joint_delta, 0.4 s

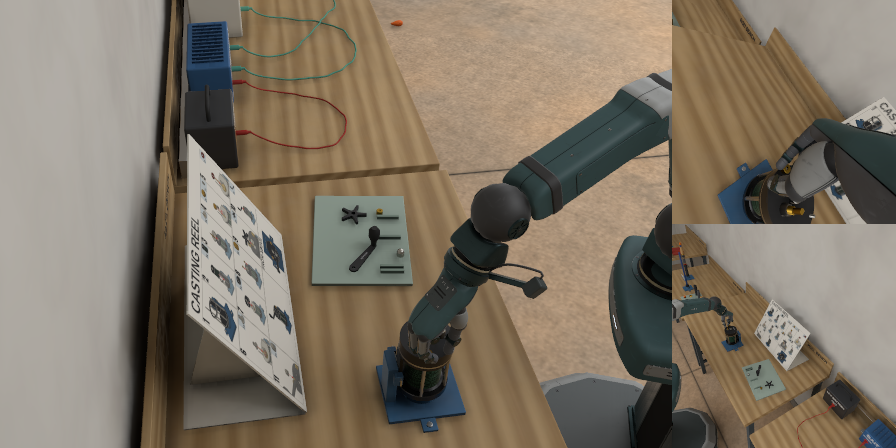R joints -42 14 95 43 1, 454 376 152, -12 -10 -99, 75 65 -16, 4, tips 15 32 124, 16 58 124, 6 44 74. Torso joints 476. Base. Camera 458 1038 969, 17 -73 -66, -97 -22 0

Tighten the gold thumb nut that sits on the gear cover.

R516509487501493514t500500500i488528501m500500500 B500500500
